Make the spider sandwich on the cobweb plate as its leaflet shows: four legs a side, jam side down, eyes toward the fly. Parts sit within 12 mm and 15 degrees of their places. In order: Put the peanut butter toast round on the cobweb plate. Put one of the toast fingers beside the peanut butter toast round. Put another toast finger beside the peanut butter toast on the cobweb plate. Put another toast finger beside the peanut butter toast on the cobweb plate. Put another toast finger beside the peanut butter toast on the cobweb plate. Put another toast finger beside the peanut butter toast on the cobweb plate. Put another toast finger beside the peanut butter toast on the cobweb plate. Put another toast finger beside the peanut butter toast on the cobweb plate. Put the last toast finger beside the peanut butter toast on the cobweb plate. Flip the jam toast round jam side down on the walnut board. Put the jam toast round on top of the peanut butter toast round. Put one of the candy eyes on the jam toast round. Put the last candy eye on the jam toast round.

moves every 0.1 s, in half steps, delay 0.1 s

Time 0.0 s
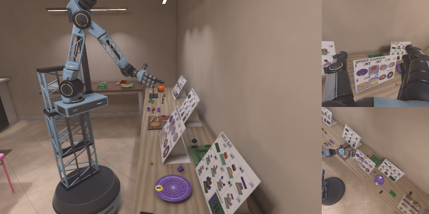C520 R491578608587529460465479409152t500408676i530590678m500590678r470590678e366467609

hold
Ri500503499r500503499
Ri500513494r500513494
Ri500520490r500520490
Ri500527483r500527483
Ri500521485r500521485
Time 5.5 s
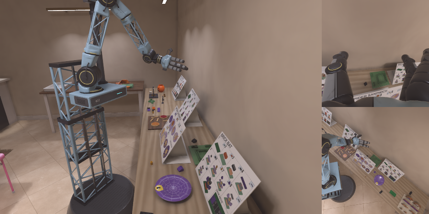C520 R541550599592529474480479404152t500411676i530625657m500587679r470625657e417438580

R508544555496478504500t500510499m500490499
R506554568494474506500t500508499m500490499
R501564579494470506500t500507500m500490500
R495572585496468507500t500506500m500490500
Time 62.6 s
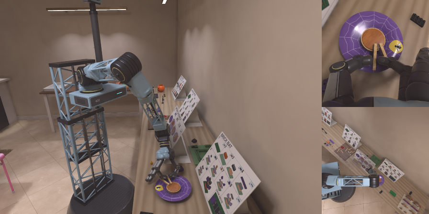C520 R505689474509580440406487468010t500482657i530620661m500516660r470618663e457531482

R500480503i500503497r500504496
R501468507501498499500r500502498
R502450513t500501500i500503497
R502436518
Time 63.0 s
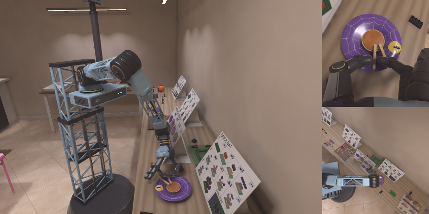C520 R505685474510580440406487468010t500482658i530622659m500516660r470624657e456528482

R503418525e483428514
R505406532501498499500e479420519
R505396538e476410524
R505392541500498497500e476406530
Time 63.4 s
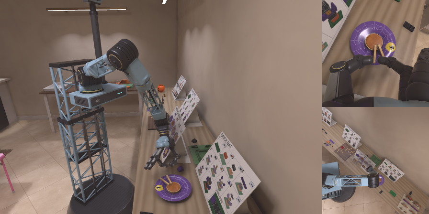C520 R506670479511580441406488467010t500483657i530622659m500516660r470624657e453515485

R506392545e475406534
R505390544501498499500
R505390547501498499500
R505392549501498499500
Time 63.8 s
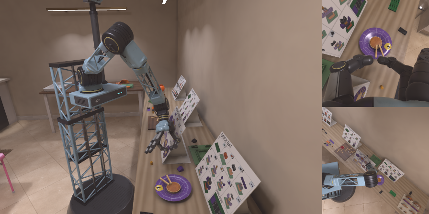C520 R507648488514580442407490465009t500483657i530622659m500516660r470624657e447496491

R508398555501498499500
R506402559501496499500e465422550
R508406566503496497500e467428551
R508410572503494497500e468430555
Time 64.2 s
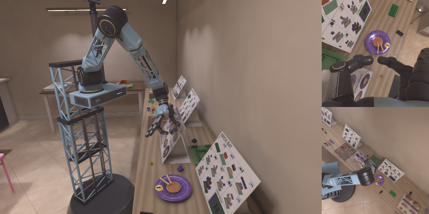C520 R508625500517580443408492463009t500483657i530622659m500516660r470624657e439474504

R509414579500494497500e474434558
R509418585500492497500
R508424589500490497500
R505430592503488497500
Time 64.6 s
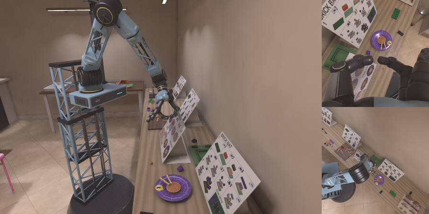C520 R510610514521580444409495459009t500483657i530622659m500516660r470624657e435465513

R505436598503488497500
R505442600500486497500e482462552
R505448603500484497500
R504456607500480497500
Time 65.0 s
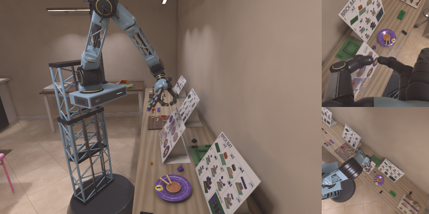C520 R510595536528579446413497450009t500483657i530622659m500516660r470624657e429453528

R500464612500478497500
R498472613500476497500
R497480612501474499500e503488534
R495488613501472499500e509494528
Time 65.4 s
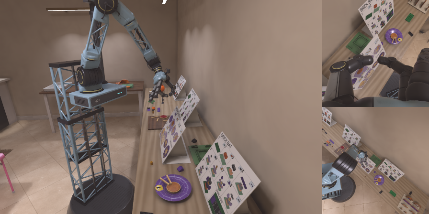C520 R511589556537579450421499439009t500483657i530622659m500516660r470624657e428450536

R493496613501470499500e519500527
R491504615501468499500e526504528
R488512615501466499500e534508525
R485520612501464501500e541516524
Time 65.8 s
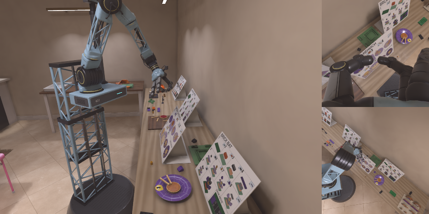C520 R509588582548578460437499422009t500483657i530622659m500516660r470624657e434450543

R485526609501464501500e548522522
R484532608501464501500e557528522
R483538606501466501500
R478544605503466503500
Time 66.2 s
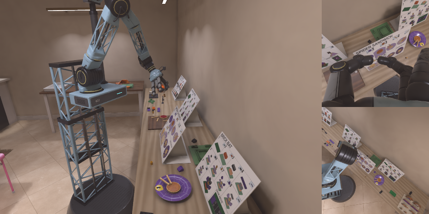C520 R507592601555579472455499411009t500483657i530622659m500516660r470624657e442453547

R478548602503466503500
R477552601501468504500
R478556599501470504500
R477558598501470507500e575562540
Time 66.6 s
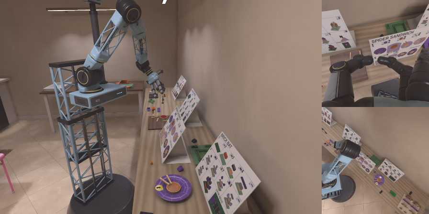C520 R502603625558580486479499402009t500483657i530622659m500516660r470624657e460465557

R477562595501472507500
R475564591501472507500
R474566592501474507500
R475568591500476508500
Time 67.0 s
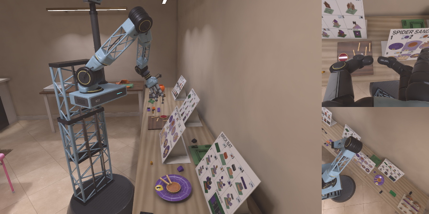C520 R497616644556583497498498400009t500483657i530622659m500516660r470624657e474478568

R474570589500478508500
R474572587500478508500e554578562
R474574584499480510500e549580562
R474576581499482510500
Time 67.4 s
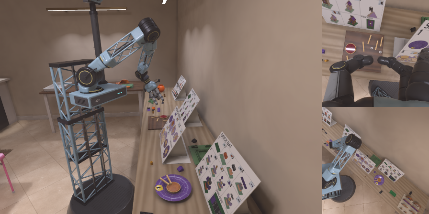C520 R492629660552586504512497401009t500483657i530622659m500516660r470624657e482489579

R475580579499484513500
R475582579499484513500
R477584575497486514500
R475586574497486514500
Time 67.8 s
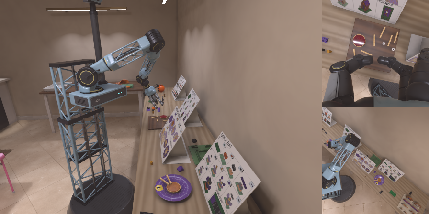C520 R487647679543590508525497403009t500483657i530622659m500516660r470624657e490509596

R478588571497488514500e520586559
R479590567496488516500e517588554
R481586560496490516500
R482578552496492513500
